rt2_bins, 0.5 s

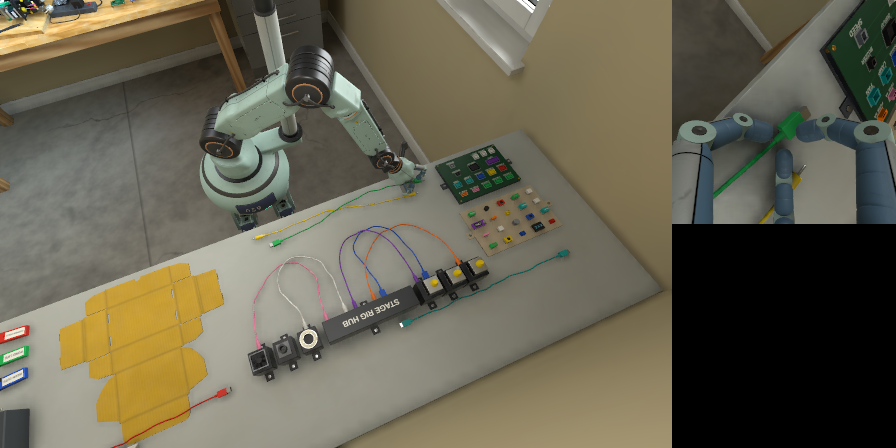R 219 566 9, 10 57 -81, 93 24 29, 25, tips 0 -20 132, 18 11 132, -18 10 133. Base. Camera 742 89 1019, -42 13 -90, 38 92 -4

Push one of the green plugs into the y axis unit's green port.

0 128 128 125 128 128 128 236 128 134 128 123 125 128 134 124 128 128 128 128
